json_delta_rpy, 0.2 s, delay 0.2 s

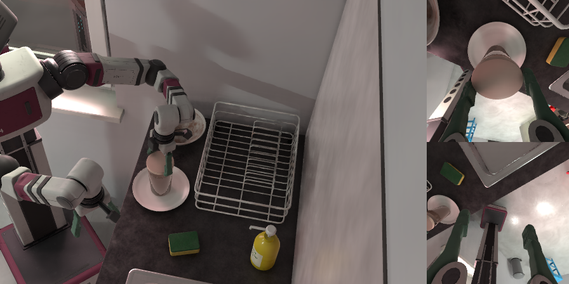R 527 57 341, 0 0 -100, 0 -100 0, 100. L 337 364 168, 0 -12 -99, 100 0 0, 89. Camera 1255 -162 1594, -49 39 -78, 57 82 6

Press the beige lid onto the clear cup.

{"right": {"position": {"x": -0.1, "y": 0.2, "z": 0.0}}, "left": {"position": {"x": -0.2, "y": 0.3, "z": -7.7}, "grip": 0.70}}
